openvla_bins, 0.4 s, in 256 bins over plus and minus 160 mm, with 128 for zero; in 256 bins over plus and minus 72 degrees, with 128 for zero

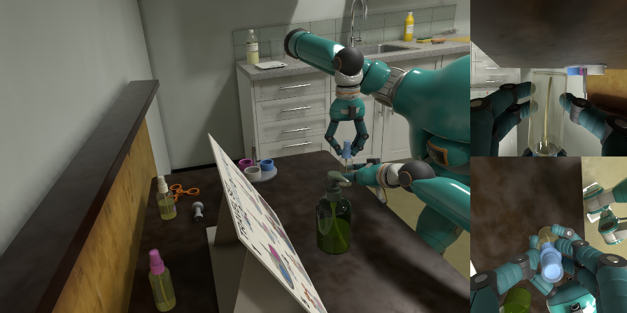R 303 -19 937, 10 92 39, 99 -11 0, 16, tips 0 -17 145, 12 15 146, -12 17 146. L 306 47 961, -37 1 93, -91 19 -37, 24, tips 0 21 144, 12 -23 146, -12 -19 146. Base. Camera 527, -11 -91 -39

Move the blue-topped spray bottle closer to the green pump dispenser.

128 128 128 127 117 124 0 128 142 120 128 117 123 128 117 122 128 128 128 128 128 128 19 128 130 129 128 126 129 128 125 129 128 128 128
